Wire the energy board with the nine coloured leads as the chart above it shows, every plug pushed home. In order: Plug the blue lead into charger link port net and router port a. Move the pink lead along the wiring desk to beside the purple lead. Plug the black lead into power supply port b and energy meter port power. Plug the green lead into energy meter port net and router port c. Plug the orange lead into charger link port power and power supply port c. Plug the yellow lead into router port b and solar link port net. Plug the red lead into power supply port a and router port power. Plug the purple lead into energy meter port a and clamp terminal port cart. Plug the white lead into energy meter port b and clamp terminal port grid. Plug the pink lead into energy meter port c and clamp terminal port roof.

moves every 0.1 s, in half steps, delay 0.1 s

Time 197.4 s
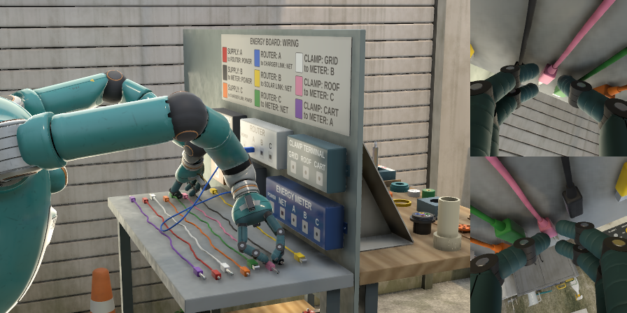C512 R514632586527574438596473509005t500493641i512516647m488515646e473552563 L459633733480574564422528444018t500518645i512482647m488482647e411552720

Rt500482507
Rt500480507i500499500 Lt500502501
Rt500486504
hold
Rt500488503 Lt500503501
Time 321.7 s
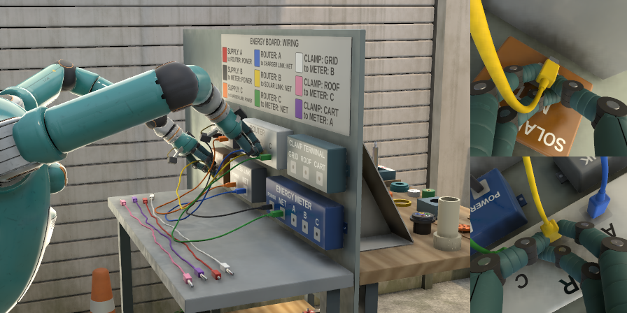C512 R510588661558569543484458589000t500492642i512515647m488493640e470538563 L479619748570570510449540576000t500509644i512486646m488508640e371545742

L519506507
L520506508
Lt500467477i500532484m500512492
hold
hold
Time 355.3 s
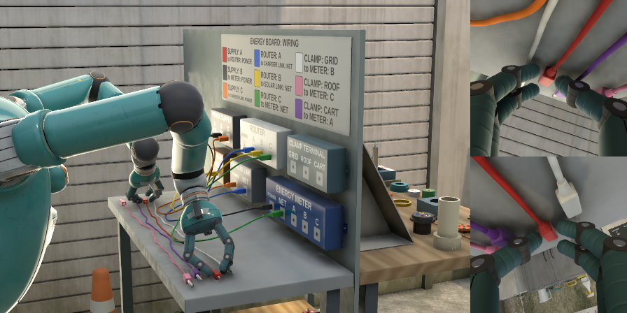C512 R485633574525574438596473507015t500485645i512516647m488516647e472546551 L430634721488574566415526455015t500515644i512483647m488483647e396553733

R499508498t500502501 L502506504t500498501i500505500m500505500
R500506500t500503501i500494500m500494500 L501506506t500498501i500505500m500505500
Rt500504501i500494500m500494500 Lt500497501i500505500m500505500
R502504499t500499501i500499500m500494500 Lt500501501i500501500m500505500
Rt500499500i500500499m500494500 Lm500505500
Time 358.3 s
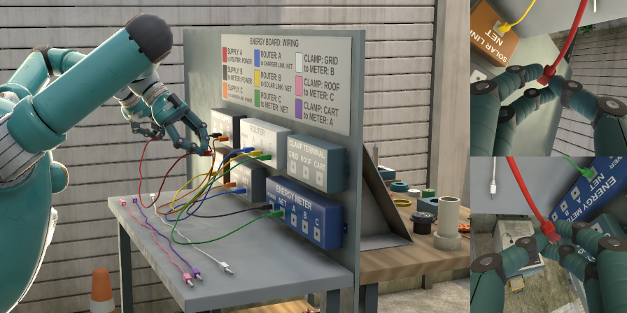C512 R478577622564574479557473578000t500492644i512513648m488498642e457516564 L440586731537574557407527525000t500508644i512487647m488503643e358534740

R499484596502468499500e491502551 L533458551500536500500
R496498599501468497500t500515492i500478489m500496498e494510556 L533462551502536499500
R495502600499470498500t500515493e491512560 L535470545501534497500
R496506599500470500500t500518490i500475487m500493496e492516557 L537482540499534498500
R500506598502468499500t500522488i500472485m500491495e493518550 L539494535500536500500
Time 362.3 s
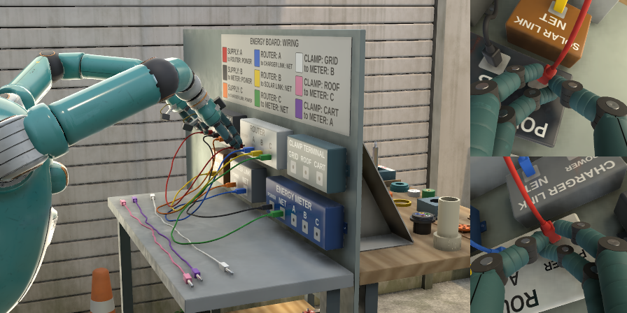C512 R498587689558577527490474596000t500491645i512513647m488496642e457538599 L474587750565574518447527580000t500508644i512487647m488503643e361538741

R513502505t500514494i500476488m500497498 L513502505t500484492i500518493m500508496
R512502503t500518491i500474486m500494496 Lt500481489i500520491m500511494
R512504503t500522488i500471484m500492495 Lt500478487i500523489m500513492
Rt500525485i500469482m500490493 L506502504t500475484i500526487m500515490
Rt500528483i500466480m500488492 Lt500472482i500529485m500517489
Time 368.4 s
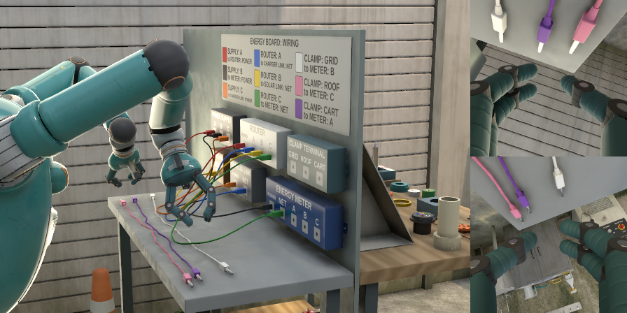C512 R477611588532574441595473517023t500479645i512520647m488519647e465528560 L416623725488574566415527455023t500521645i512481646m488481646e383543737

R490560474 L539514479
R490546485 L538500482499498498500
R493532490 L523494489
R496516495 L511494495
hold
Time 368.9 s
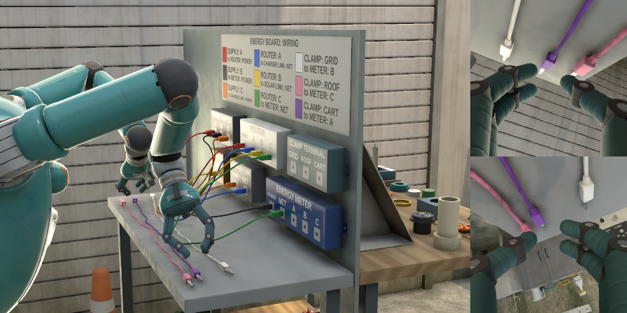C512 R475625581530574440595473514023t500479645i512520647m488519647e469536559 L424626720482574565419527447023t500521645i512481646m488481646e393545733

R500500500
hold
hold
R499500503 L500500504 B500499500
R497500508 L497500508 B500497500
R495500513 L494500512 B500494500
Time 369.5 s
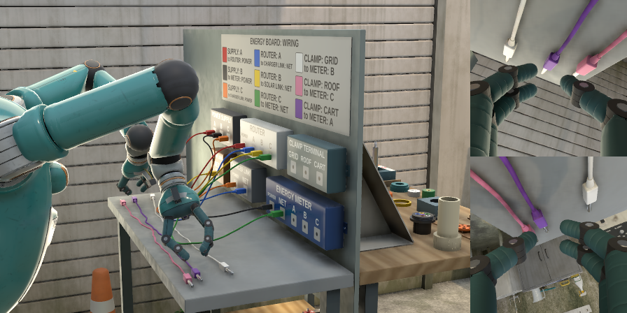C512 R475626581530574440595473514023t500479645i512520647m488519647e469537559 L424626720483574565419527447023t500521645i512481646m488481646e393545733

R493500514e497496521 L494500516 B500491500
R493500517 L493500519 B500489500
R492500521 L491500522 B500488500
R491500524 L490500525 B500487500
R489500528 L489500528 B500486500
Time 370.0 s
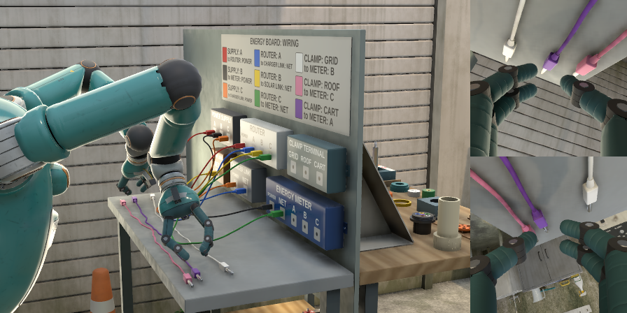C512 R475626581530574440595473514023t500479645i512520647m488519647e471536560 L424626720483574565419527448023t500521645i512481646m488481646e390545730

R490500529 L489500528 B500485500
R490500529 L489500528 B500485500
R489500528 L491500527 B500486500
R489500528 L491502527 B500486500
R490500525 L490502525 B500487500
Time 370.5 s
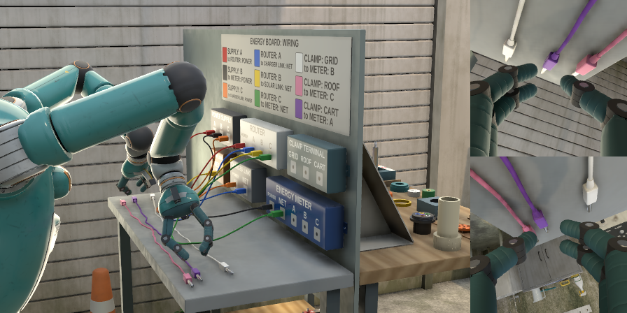C512 R475626582530574440595473514023t500479645i512520647m488519647e473538560 L424626720483574565419527448023t500521645i512481646m488481646e386545726

R492500520 L491500522 B500488500
R493500519 L493498519 B500490500
R494500516 L494500516 B500492500
R494500512 L496500511 B500494500
R497500508 L498500505
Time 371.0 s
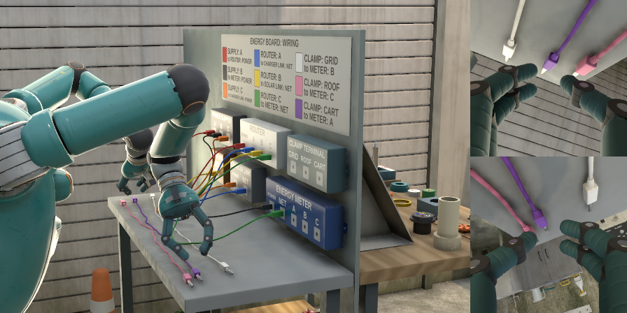C512 R475626581530574440595473514023t500479645i512520647m488519647e474539559 L424626720483574565419527448023t500521645i512481646m488481646e383545723

L499500503
hold
hold
hold
R503508496500510500500t500501500i500498500m500499500 L498506505500502500500t500499500i500501500m500501500
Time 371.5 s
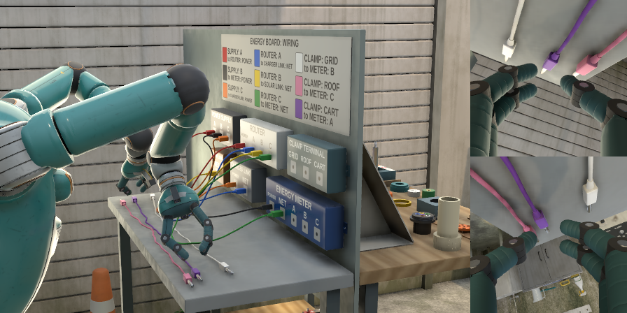C512 R474626582530574440595473514023t500479645i512520647m488519647e474539559 L424626721483574565419527448023t500521645i512481646m488481646e382545722

R506516495501516502500t500503499i500498499m500498499 L497512512500504500500t500497499i500502499m500502499
R505522496501512502500t500510497i500493498m500492498 L496520515500504500500t500489496i500508497m500508497
R501524497t500503499i500498499m500498499 L496524515t500496499i500502499m500502499
R500522500t500508497i500494498m500494498 L497524512500502500500t500491497i500507498m500507498
R500516500t500496502i500503501m500503501 L499522507t500505502i500497502m500497502
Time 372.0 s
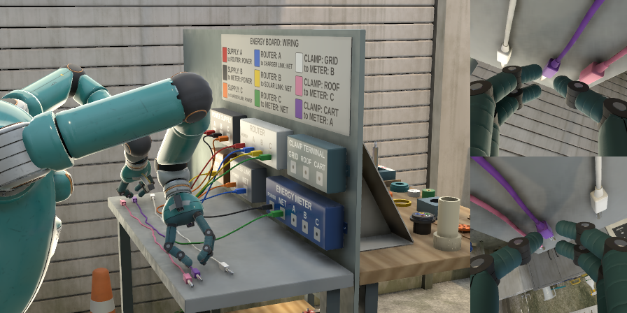C512 R475631581524574438596474506013t500485644i512515645m488514645e475543559 L423631724484574565418527450011t500514643i512485645m488485645e381547723

R496508495 L499516503
R495504489i500504502 L500510500t500508503
R500502482 Lt500504502
R505502478 Lt500505502
R507506486t500499500
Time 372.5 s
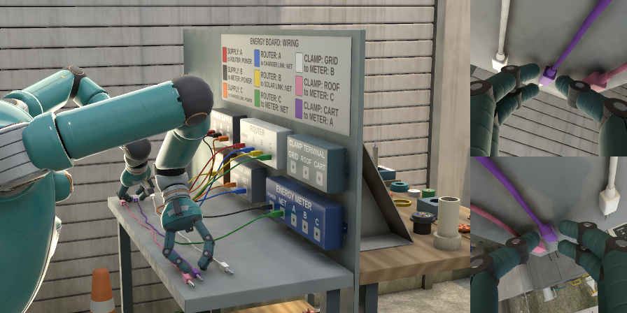C512 R475632578525574438596473506018t500482645i512518647m488517646e476544558 L423633725485574565418527450016t500515644i512483646m488483646e381548723

R505510496 Lt500506502
Lt500507502
Rt500497501 Lt500507503
Lt500508503
Rt500496502
Rt500500502i500495500m500497501 Lt500501502i500504500m500504500
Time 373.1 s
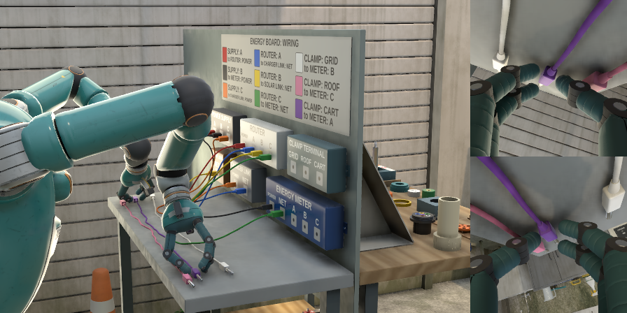C512 R475633577524574438596474506017t500483644i512518647m488517646e476544556 L423633724485574566418527450016t500516645i512483646m488483646e381548723

R502506499t500502502m500496501 L499504503t500498501
R500506500t500503501i500495500m500495500 Lt500497501i500505500m500505500
Rt500503501i500494500m500494500 Lt500496500i500505500m500505500
R503504501t500504501i500495500m500494500 Lt500496500i500505500m500505500
Rt500499501i500499500m500494500 Lt500501500i500499500m500505500
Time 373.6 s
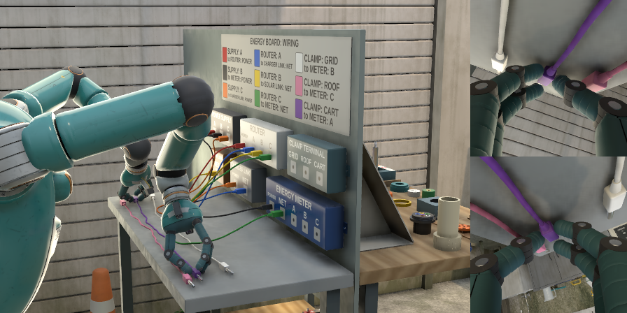C512 R475633577524574438596474506008t500487645i512513647m488511647e477544556 L423633725485574565418527450007t500512645i512487647m488488647e381549723

Rt500498500m500494499 Li500499500m500505500
Rt500508496i500492497m500494497 Lm500505500
Rt500522488i500481491m500485492 Lt500494498i500506498m500504498
Rt500534479i500471485m500476486 Lt500479490i500517493m500515492
Rt500534476i500467481m500478486 Lt500468480i500527486m500524485
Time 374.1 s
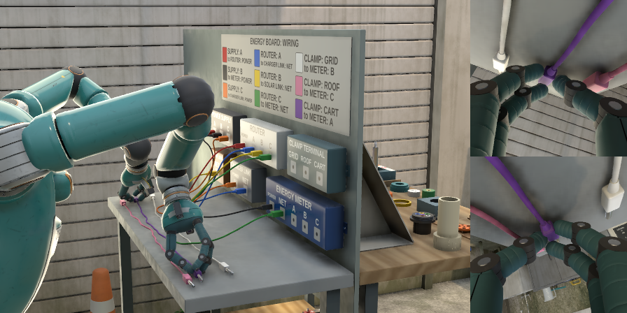C512 R475633577525574438596473506000t500491644i512513647m488502643e476544556 L423633725485574565418527450004t500512645i512488646m488493646e381548723

R500500500t500530479m500482489 L500498500t500467476i500530483m500524485
R501494502t500529480 L500492500t500470479i500532482m500518489
R499480503500496500500t500528481i500465480 L496476497500502500500t500474483i500531483m500514492
R495466504500490500500t500524485i500468483m500488493 L489460490500506500500t500479488i500528486m500509495
R490454511500480500500t500519490i500472486m500492496 L479440479500514500500t500485493i500524489m500505498
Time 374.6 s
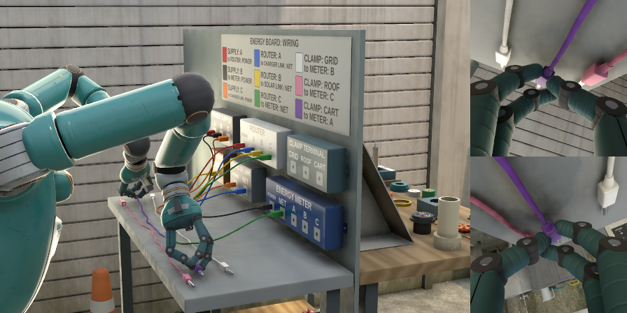C512 R475630577526574439596473508000t500494643i512514647m488496641e476543556 L422630724486574566417527451000t500506642i512486647m488504641e379548723

R487448515500472500500t500513494i500477489m500497498e484458503 L477426471500520500500t500490496i500519492m500501500
R491444513500468500500t500510495i500479490m500499499e481450498 L492420469500522500500
R497442508500466500500t500511495i500480491m500498499 L514418469500522500500t500485492i500521490m500505497
R513444498500466500500 L533428462501522502500m500505497
R523450487498466501500 L547446453501522502500t500488494i500518492m500502499
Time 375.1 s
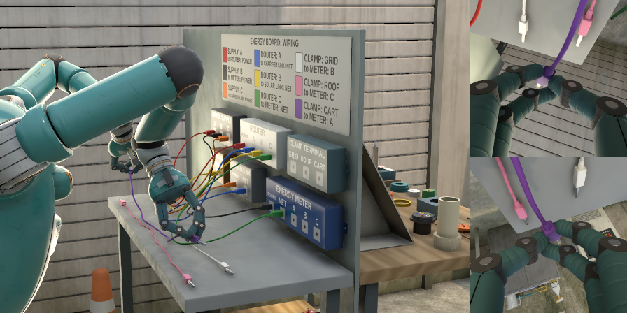C512 R473615580543575449590473535000t500492644i512513648m488499642e472530554 L422608716499574567409528468000t500508644i512487647m488503642e369540723

R531446481497466499500 L558462441500522500500
R534446479499466498500 L564476430500524500500e574472469
R534448479500466500500 L563482423502524499500
R535448477500466500500e479474415 L563482423502524499500
R535444477499466498500 L564482425500522500500
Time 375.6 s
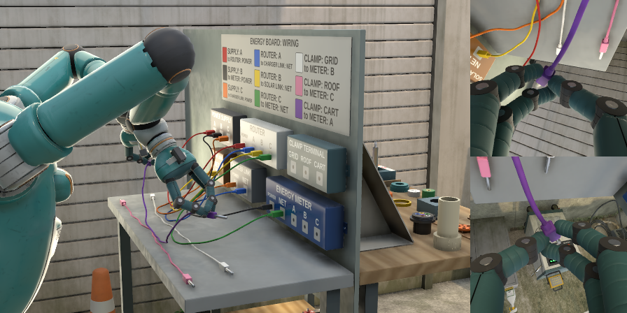C512 R483600575557575465573473562000t500492644i512513648m488498642e469522536 L438600698514574566404527490000t500508644i512487647m488502642e385533717

R534448477497466499500 L564486425500522500500
R534448477498466501500 L563484423500524500500
R535448477500464500500 L563484423500524500500e558484450
R535448477500464500500 L563486423500524500500e555484447
R534450477500466500500 L560488421500524500500e553492448
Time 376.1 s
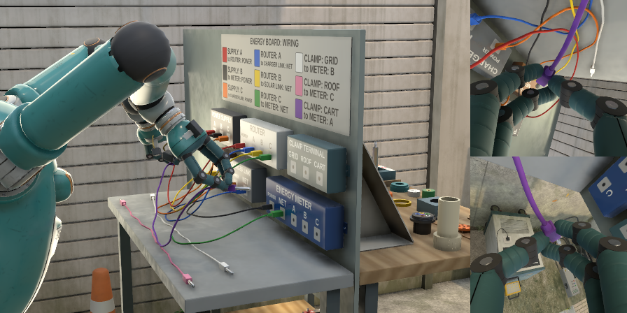C512 R492586569565574486549473583000t500492644i512513648m488498642e461520510 L456596676528574562404527511000t500508644i512487647m488502642e404529704

R535456481500466500500i500479490 L554494419500524500500e550496447
R539464484498464501500 L550500414499524498500e548498444
R540476487497464499500 L544502410499524498500e546498438
R542492491499466498500 L541506410500524500500
R542502495500466500500 L541508410500524500500
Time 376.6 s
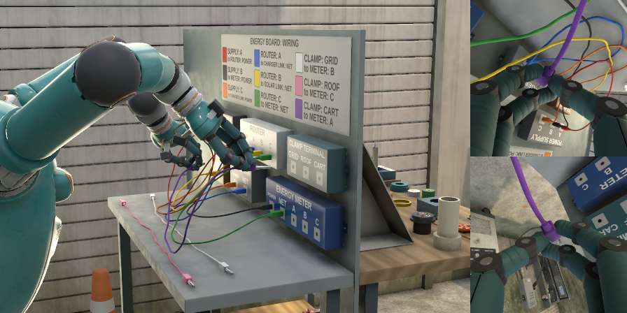C512 R503576566566574508518473595000t500492644i512513647m488498642e452526489 L471595652541574554409527532000t500508644i512487647m488502642e418527688

R541504498500468500500 L541508410500524500500t500489495i500519491
R532504498499476498500 L541508410500524500500
R519502498499484498500 L542506411499524498500e528506438
R508500498500492500500 L544508419499524498500
L545510432500524500500t500486493i500521490m500505497
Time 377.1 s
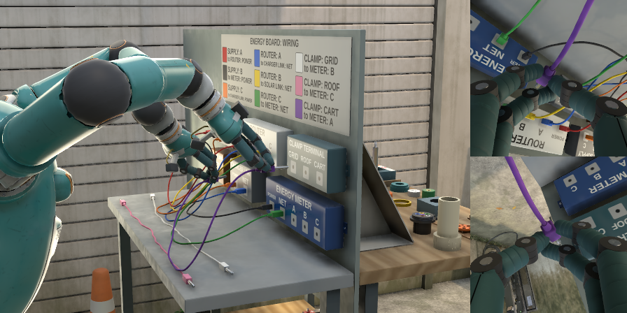C512 R511577565563574523496473596000t500492644i512513647m488498642e449533482 L483597627552573543419527552000t500508644i512487647m488502642e428530670

L550518461500524500500t500487494m500504498
L556522487499524498500t500488495i500519491m500503499
R501500502 L560524505499524498500t500484492i500522489m500506497
L559524512500524500500t500486493i500521490m500504498e501518521
L558524515500524500500t500487494
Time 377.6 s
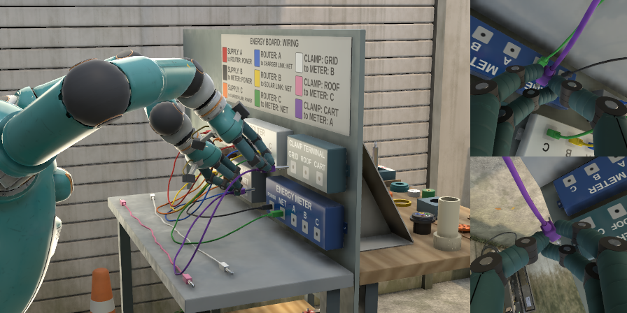C512 R511577565563574523496473596000t500492644i512513647m488498642e449533482 L498602620561573531433527569000t500508644i512487647m488503642e432536666

L555524514500522500500t500484492i500522489m500505497
L543518511500516500500t500486493i500521490m500504498
L528512507499510498500t500488495i500520491m500503499
Rt500511495i500478489 L514504502499506498500
hold
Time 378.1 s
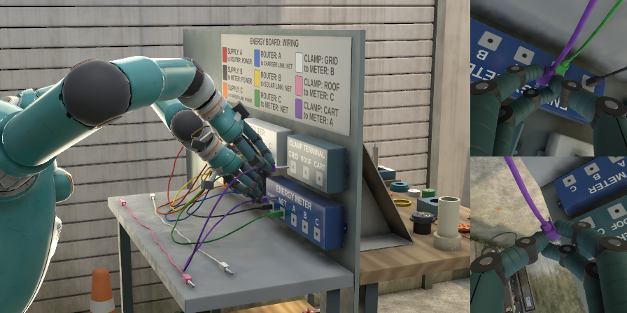C512 R511577565563574523496473596000t500492644i512513647m488498642e449533482 L509607622565573521444527578000t500509644i512487647m488503642e433541670

hold
hold
hold
hold
R498502501
hold
